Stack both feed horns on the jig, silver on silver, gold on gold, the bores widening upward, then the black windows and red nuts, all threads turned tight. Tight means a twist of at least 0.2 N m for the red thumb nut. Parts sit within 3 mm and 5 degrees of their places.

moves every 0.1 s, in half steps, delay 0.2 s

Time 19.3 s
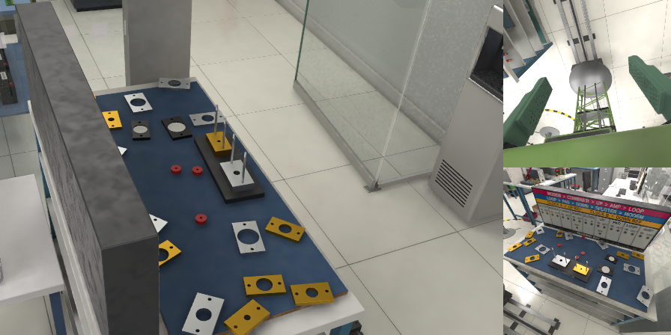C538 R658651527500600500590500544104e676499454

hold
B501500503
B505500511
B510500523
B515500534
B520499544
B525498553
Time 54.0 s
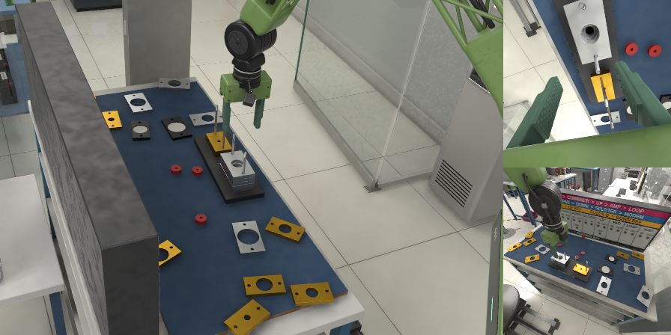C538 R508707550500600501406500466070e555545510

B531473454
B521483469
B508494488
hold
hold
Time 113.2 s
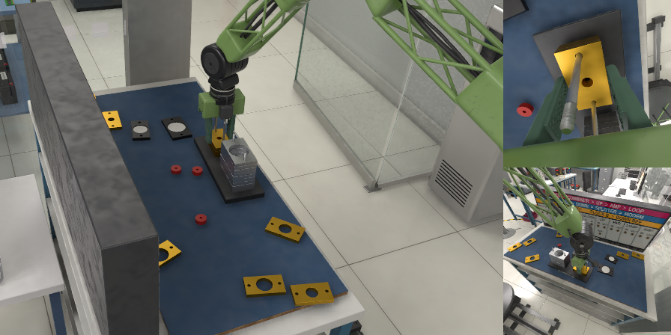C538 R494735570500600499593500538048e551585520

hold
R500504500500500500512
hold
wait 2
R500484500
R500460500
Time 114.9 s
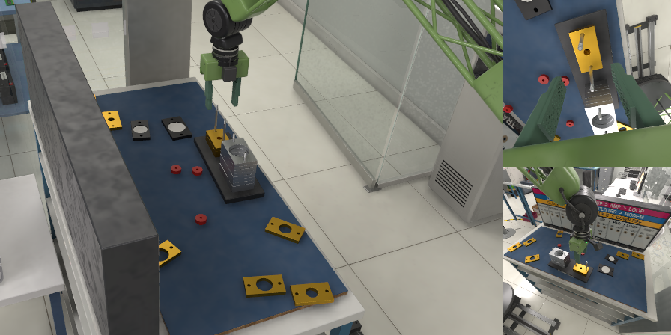C538 R494707570500600499593500538060e559568513

B508494499
B516487498
B523479497
R500502502 B531473496
B537468495
B542464495
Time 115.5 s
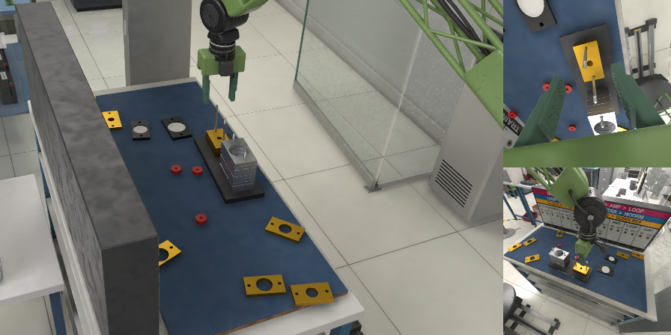C538 R491707578500600499593500537060e556568521

B546461494
B549458493
B551457493
B552457494
B550459494
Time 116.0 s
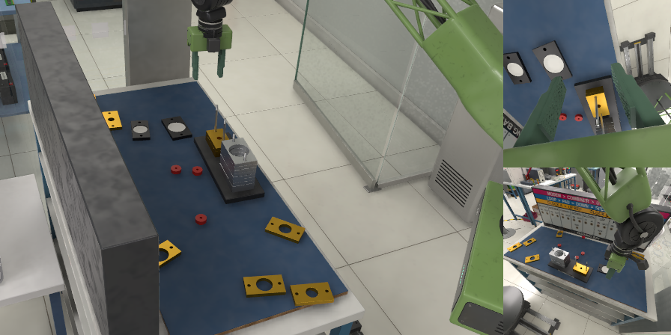C538 R481708610500600499594500535060e545568552

B547461494
B544465494
B540469495
B533473496
B526479497
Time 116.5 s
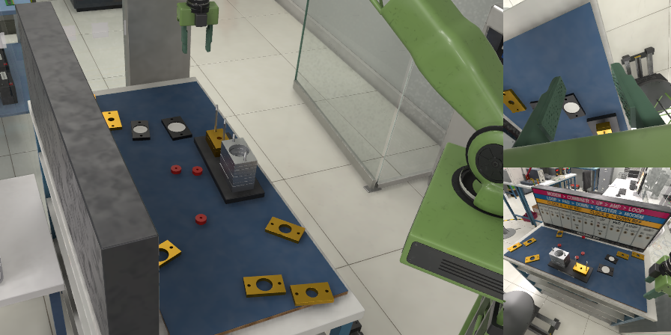C538 R471708643500600498594500533060e532568586

B518486498
B510493499
hold
hold
hold
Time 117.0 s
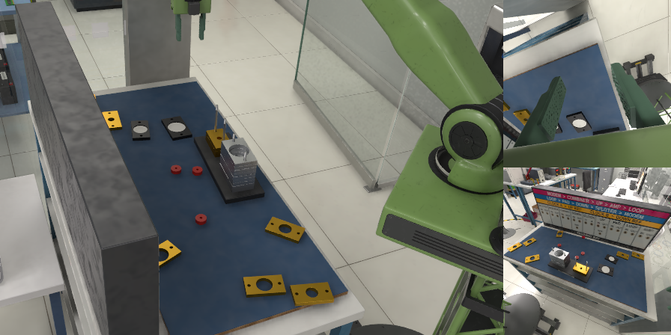C538 R465708662500600498595500532060e526568602

hold
hold
hold
R479504484
R457508467500500500503
R436512451
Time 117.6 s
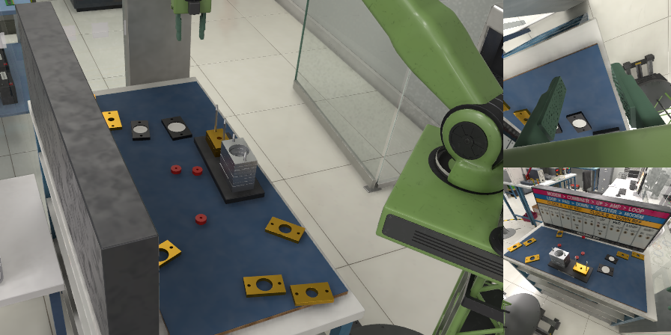C538 R465708662500600499595500532060e526568602

R425516441
R419518434
R421520432500498500500
R427518429
R430518423
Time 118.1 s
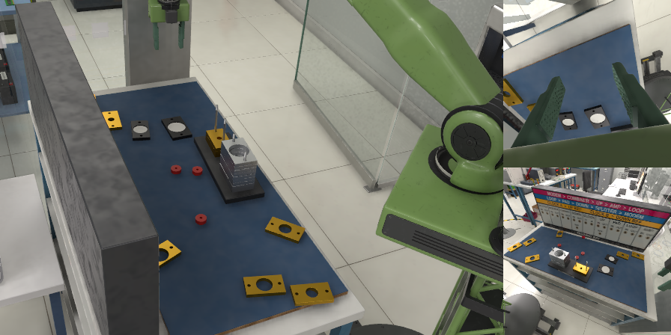C538 R448711649501600499595500532063e515572593

R436520417
R441518414
R449518412502498502500
R455518407
R461518403
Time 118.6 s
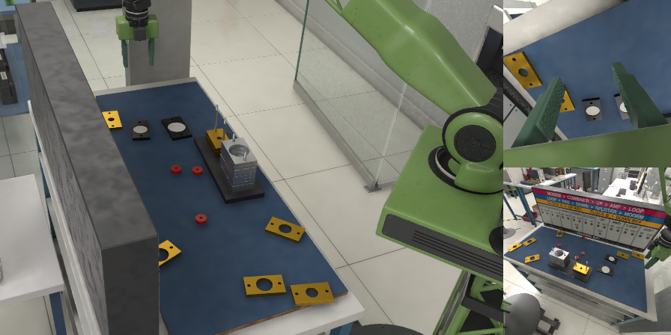C538 R429716627501600499594500533063e502577581

R465520404
R469532412
R476546426
R484554453
R492550479
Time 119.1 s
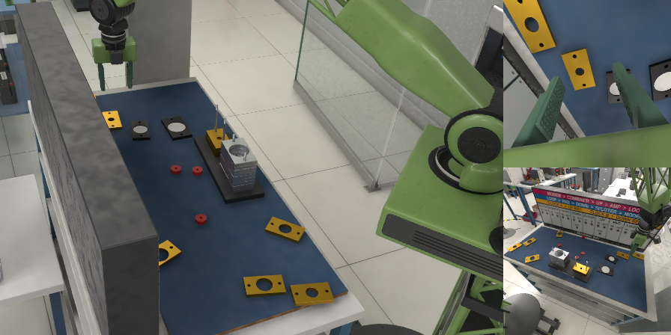C538 R419722602500600500594500534063e493578565

R498530494
R500510498
hold
hold
hold
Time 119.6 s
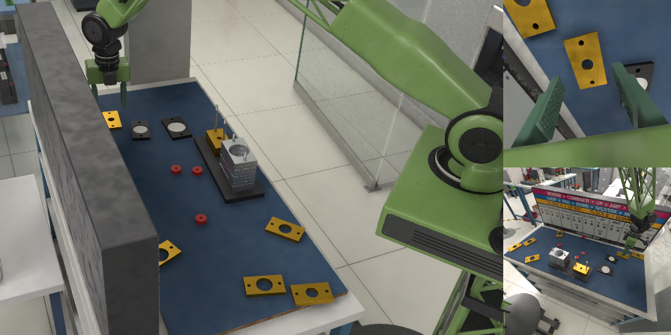C538 R416732595500600500594500534063e488584563

hold
hold
R500500498
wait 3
R502522500
R502544500
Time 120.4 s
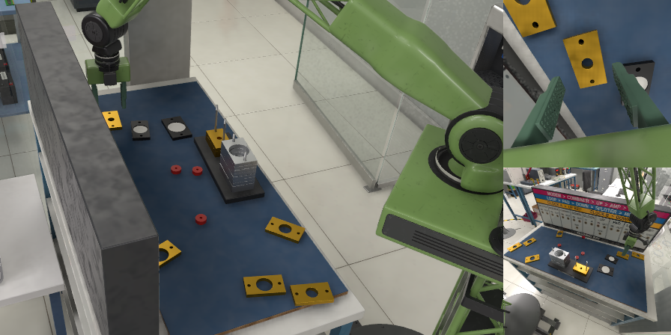C538 R416732595500600500594500534063e488584562

R500550502
R498538502
R500528500
R500522500
R500510500
